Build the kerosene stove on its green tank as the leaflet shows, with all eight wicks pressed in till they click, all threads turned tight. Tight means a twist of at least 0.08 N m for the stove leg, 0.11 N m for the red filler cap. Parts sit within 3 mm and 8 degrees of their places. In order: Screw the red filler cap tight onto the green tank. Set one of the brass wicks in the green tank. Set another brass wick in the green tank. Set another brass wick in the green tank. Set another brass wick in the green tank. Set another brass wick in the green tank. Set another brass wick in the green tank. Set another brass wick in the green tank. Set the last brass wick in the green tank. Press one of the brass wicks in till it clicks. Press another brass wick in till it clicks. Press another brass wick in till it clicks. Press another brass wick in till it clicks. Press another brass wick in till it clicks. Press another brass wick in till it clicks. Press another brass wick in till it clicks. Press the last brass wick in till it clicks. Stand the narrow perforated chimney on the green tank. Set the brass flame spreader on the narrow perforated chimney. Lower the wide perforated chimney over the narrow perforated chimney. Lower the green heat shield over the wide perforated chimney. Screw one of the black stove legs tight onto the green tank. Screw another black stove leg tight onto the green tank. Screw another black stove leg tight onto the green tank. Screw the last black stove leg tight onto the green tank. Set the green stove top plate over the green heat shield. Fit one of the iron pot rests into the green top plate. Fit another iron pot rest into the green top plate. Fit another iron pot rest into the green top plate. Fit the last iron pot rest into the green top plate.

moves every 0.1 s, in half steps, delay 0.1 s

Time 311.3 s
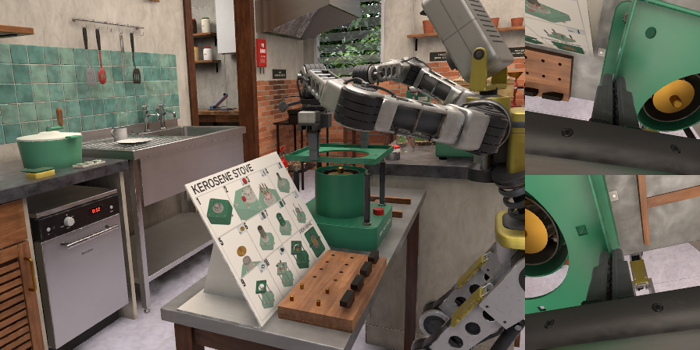C512 R577551597501600500544500590003e627494648 L532551549499600500544500590003e548513481

hold
hold
hold
R499510502502498501500 L502510501499498497500
R501520503 L502520501
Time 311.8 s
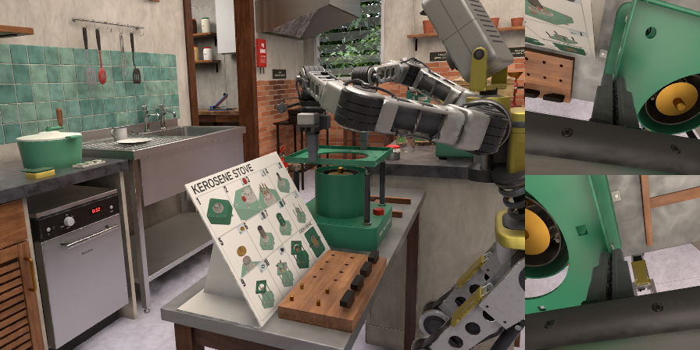C512 R576552596501600499544500590003e626494648 L532552548499600500544500590003e548513480

R501522503 L502524501
R501520503 L502520501
R500518500 L502518501
R500516500 L502516501
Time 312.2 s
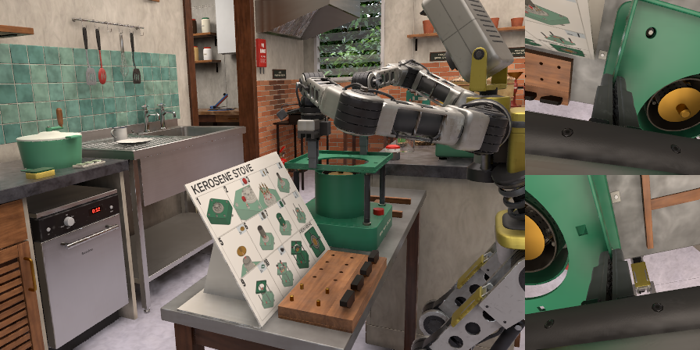C512 R576556596501600500544500590003e625496648 L532556549500600500543500590003e547515479

R500508500
L500502500
L500500500500500500500
hold
hold
R500500500500500500500
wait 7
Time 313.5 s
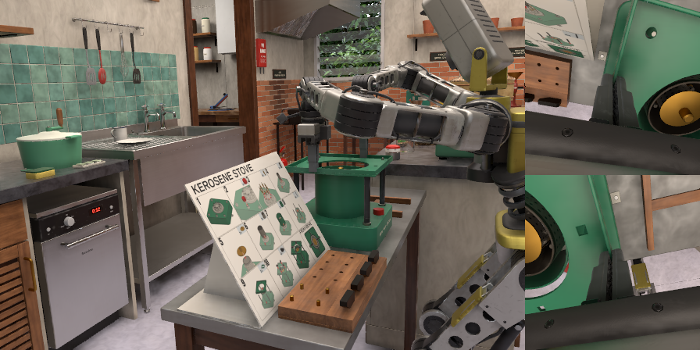C512 R576558596501600500544500590003e624497649 L532559549500600500543500590003e547517479

R500500500500500500511 L500500500500500500511
L500502500
hold
R500492500 L500492500
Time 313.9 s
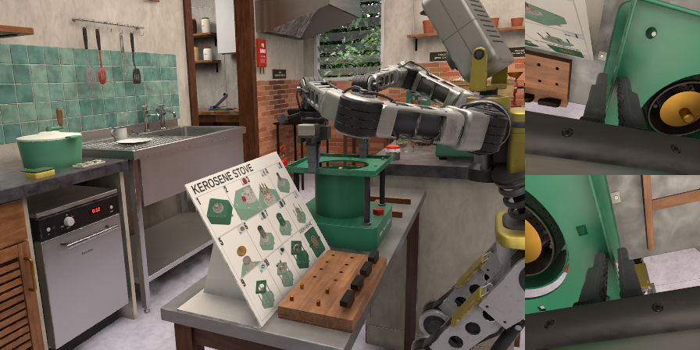C512 R576558596501600500544500590014e624497649 L532559549500600500543500590014e547517479

R500482500501498503500 L500478500
R509470512 L501466490500490500500
R521462531500500500531 L503462473500476500518
R533460550 L505478457500468500500
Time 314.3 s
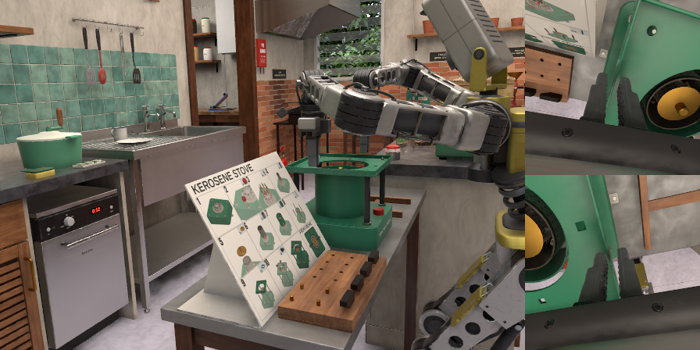C512 R577553598500600500543500590014e626496649 L532553547500600500538500592014e548515479

R543462564 L506502443500464500500
R548466573 L508520437501462498500
R550470575 L513528439501462498500
R550476573 L520532443498464499500
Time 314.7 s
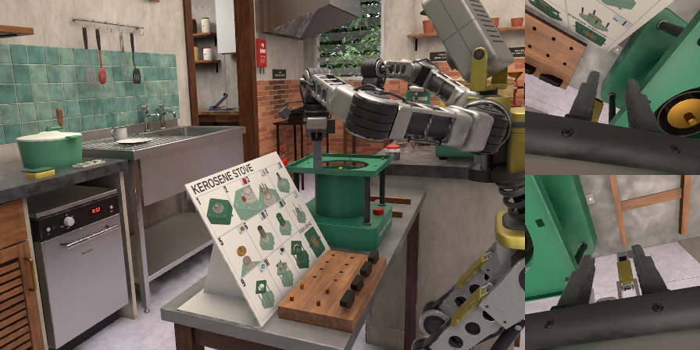C512 R587545612500600500543500590045e640496658 L534554534500600501511499599032e551516468

R548480573 L526532446498464499500
R540490561e560514522 L530532447500462500500
R529502542 L533532450500462500500
R517506525 L538532454500464500500
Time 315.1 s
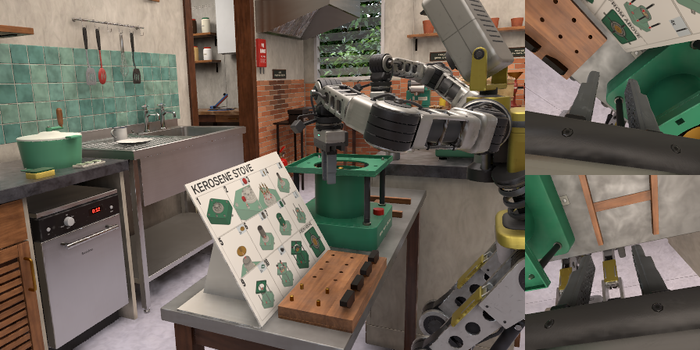C512 R597542626500600500543501590045e655500664 L540561522500600500482500598032e557520455

L541532455498464499500
L541532455498464499500
L541532457500464500500
L542536460500462500500
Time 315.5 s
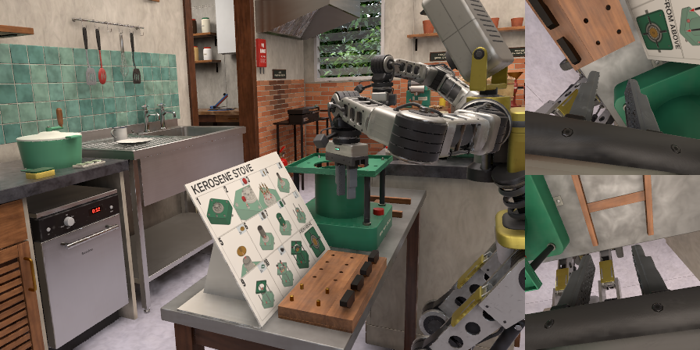C512 R598543629500600500543500590045e659501666 L547568514500600500459500591032e566524445

R500502500 L541540464501462498500
L537546467501464498500
R500500500 L532552469500464500500
L526556475500464500500
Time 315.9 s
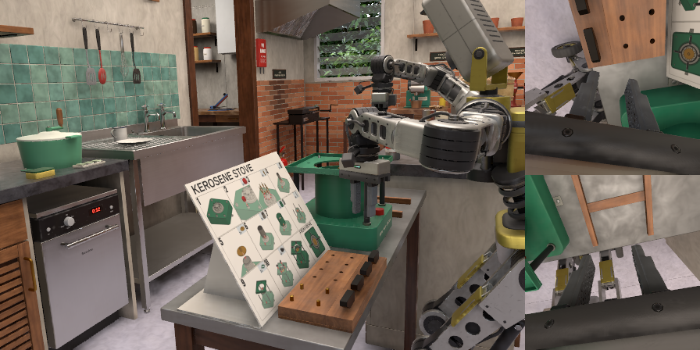C512 R598543629500600500543500590045e658501666 L557578504500600500432500573032e576527436

L522560480500464500500
L516562485500462500500
L510564491500462500500
L504564495500474500500
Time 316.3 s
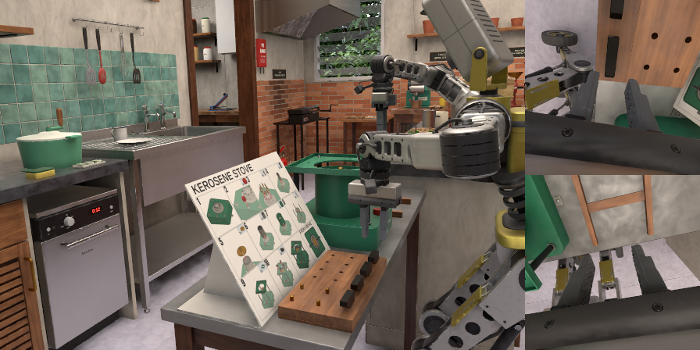C512 R598543629500600500543500590045e658501666 L562592500500600500414500551032e583529432

L501560498500490500500
L500540500
L500516500
L500502500500500500500
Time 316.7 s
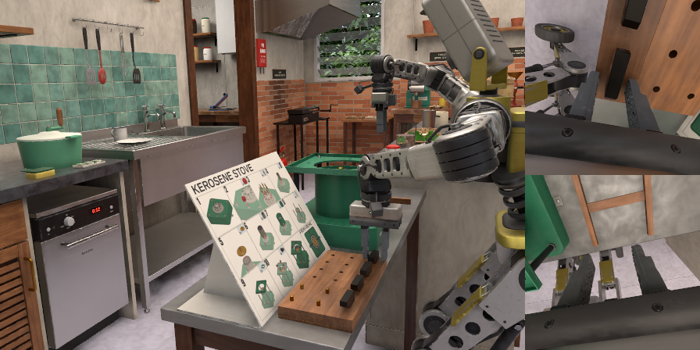C512 R598543629500600500543500590045e658501666 L562603500500600500410500544032e582530433

hold
L500498500500500500468
hold
hold
hold
